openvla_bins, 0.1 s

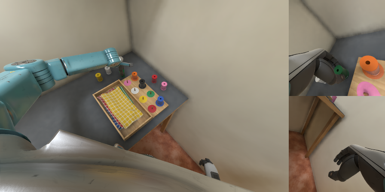R 296 380 591, 3 45 89, 28 -86 42, 34, tips 15 22 125, 21 71 125, 4 71 126. L -145 -160 741, 0 53 85, 10 84 -53, 27, tips 15 -25 125, 21 -68 125, 4 -66 126. Base. Camera 1366, 0 -53 -85

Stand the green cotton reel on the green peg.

128 128 128 128 128 128 91 128 128 128 128 128 128 128 128 128 128 128 128 128 128 128 33 128 128 128 128 128 128 128 128 128 128 128 128
